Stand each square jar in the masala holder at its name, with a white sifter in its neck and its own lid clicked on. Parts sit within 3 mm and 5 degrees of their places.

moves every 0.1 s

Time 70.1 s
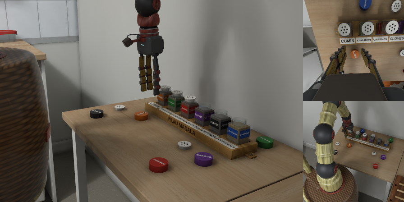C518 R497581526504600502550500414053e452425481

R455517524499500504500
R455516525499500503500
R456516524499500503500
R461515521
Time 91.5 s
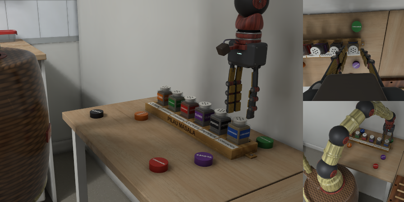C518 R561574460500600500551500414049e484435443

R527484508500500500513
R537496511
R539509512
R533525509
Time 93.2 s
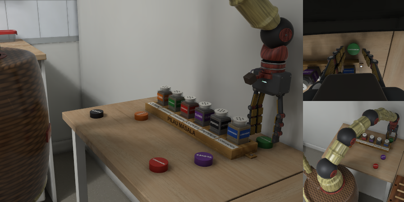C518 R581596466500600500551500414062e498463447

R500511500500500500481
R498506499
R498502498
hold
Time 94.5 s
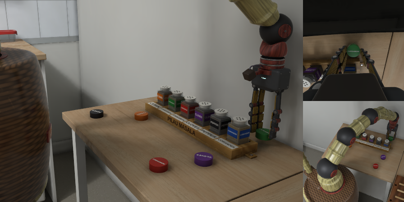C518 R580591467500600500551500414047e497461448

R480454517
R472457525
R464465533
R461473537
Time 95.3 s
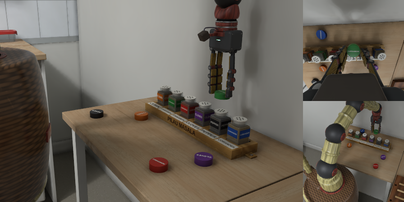C518 R551571495500600500551499414047e479434460

R455497541
R456497541
R456497541
R456497540
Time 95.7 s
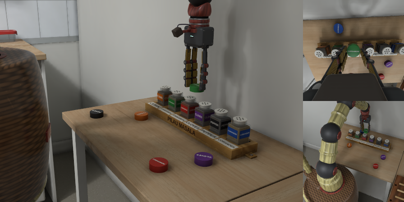C518 R534571512500600499551499414047e470430470

R460499536
R467500530
R477505520
R486507511
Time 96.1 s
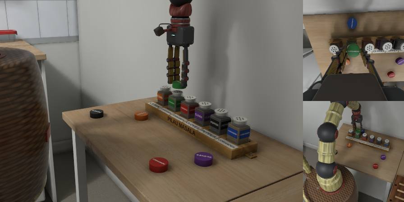C518 R522572523500600499551499414047e463428477

R493505504
hold
hold
R499498499
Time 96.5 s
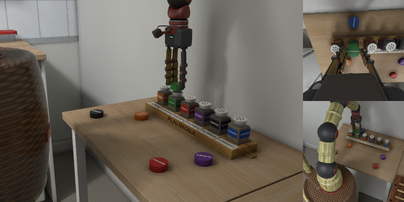C518 R521574524500600500551500414047e463429478

hold
R499500499
R500502498
R500504498
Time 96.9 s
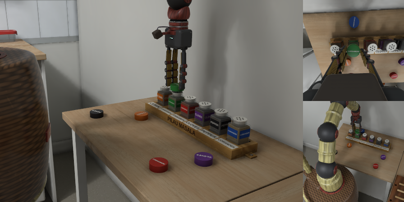C518 R521575524500600500551500414047e463430478

R499505498
R499505498
R499506498
R499506499
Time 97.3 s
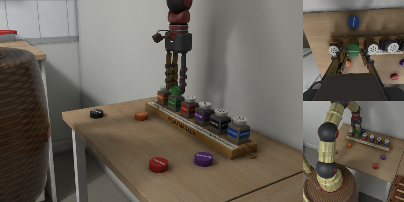C518 R521578523500600500551500414047e464432478

R499505499
R499503499
hold
hold
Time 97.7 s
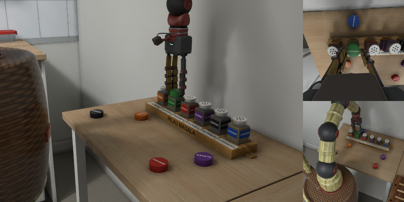C518 R521579523500600500551500414047e465433479

hold
R499498499501500500510
hold
hold
hold
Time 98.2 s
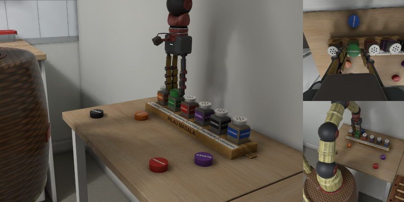C518 R521579523500600500551501414047e465433479

hold
hold
hold
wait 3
R500492499
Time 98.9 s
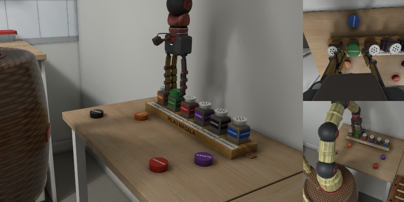C518 R521579523500600500551500414057e465433479

R500487499
R500485499
R498491499
R499495499
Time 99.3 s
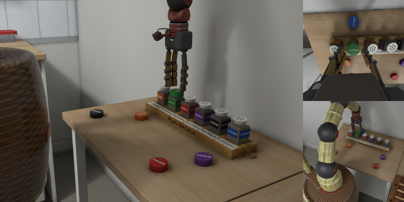C518 R521575523500600500551501414057e464430478

hold
hold
R499498499500500500465
hold
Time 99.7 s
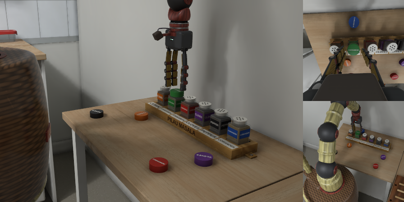C518 R522575523500600500551500414057e464430478

hold
hold
hold
hold
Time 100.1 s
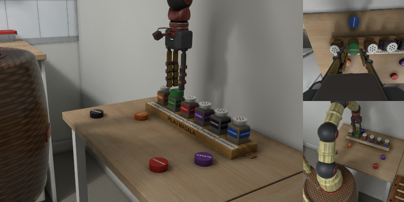C518 R522575523500600500551500414037e464430478

hold
hold
hold
hold
R499499498
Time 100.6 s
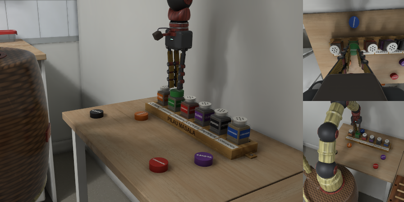C518 R522575523500600500551500414022e464430478

R499502498
R499506499
R499509499
R499510499
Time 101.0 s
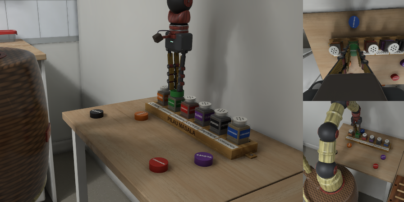C518 R522577523500600500551500414022e465432478

R498512498
R498515498
hold
R499515499
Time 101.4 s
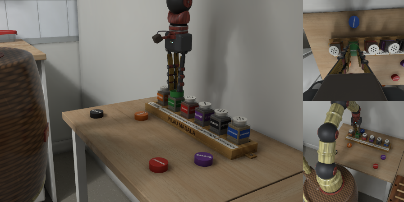C518 R521578523500600501551501414022e465433479

hold
hold
hold
R498505498
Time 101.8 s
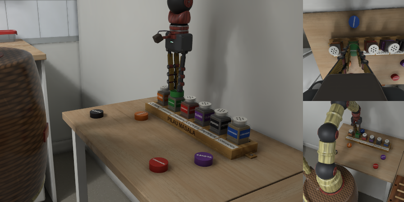C518 R522578524499600500551500414022e466434479

R498493498500500499500
R496477498
R490464497501500499540
R474474494
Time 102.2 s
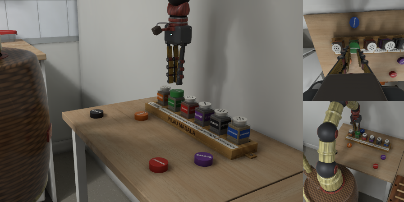C518 R520569524500600500551500414022e462427477

R460498491
R455521492
R459529495
R460532494
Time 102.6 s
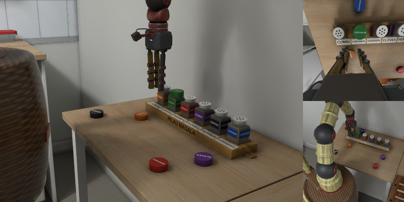C518 R503578521500600500551500414032e456424477

R461531493
R465528493
R473525495
R484520497
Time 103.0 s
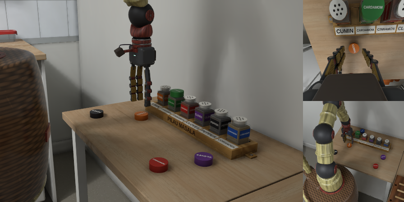C518 R491589519500600500551500414062e453428481

R493515498
R498508498
R500502499
hold
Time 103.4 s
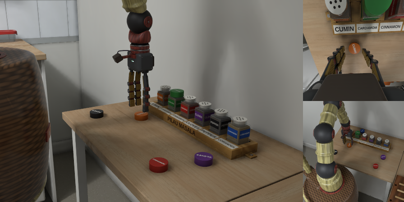C518 R490593519500600500551500414062e454431483

hold
hold
R501506497
R502513496
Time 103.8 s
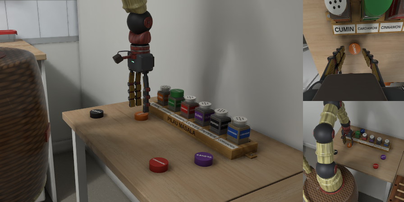C518 R490594518500600500551500414062e454432483

R501516496
R500512498500500500481
R499507498
hold
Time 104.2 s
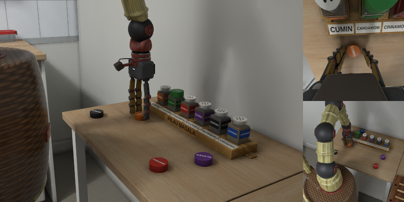C518 R491599518500600500551500414062e457436484

R499499499
hold
hold
hold
